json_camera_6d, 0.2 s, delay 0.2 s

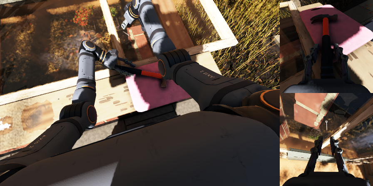R -79 -400 738, -39 -7 92, -68 70 -23, 24. L -48 -125 684, 83 32 46, -20 94 -28, 47. Camera 1019, 0 -40 -92
{"right": {"position": [-0.079, -0.400, 0.738], "rotation": [0.625, 0.713, 0.317, -0.679, 0.697, -0.230], "gripper": 0.024}, "left": {"position": [-0.048, -0.125, 0.684], "rotation": [0.522, -0.140, -0.842, -0.201, 0.939, -0.280], "gripper": 0.047}}

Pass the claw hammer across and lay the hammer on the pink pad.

{"right": {"position": [-0.079, -0.401, 0.738], "rotation": [0.625, 0.713, 0.318, -0.679, 0.697, -0.230], "gripper": 0.024}, "left": {"position": [-0.086, -0.135, 0.684], "rotation": [0.581, -0.116, -0.806, -0.201, 0.939, -0.280], "gripper": 0.047}}
